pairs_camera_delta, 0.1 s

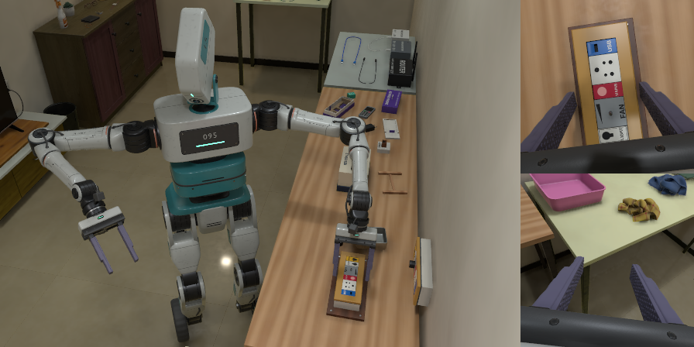R -410 267 1523, 51 83 -23, -80 36 -48, 70. L 301 333 1700, -6 95 30, -97 -12 19, 95. Base. Camera 1339, -2 -81 -59

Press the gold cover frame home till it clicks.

R: position x=+0 y=+0 z=+0 | L: position x=-2 y=-8 z=-12 | base forward=+0 left=+0 turn_left=+0.0
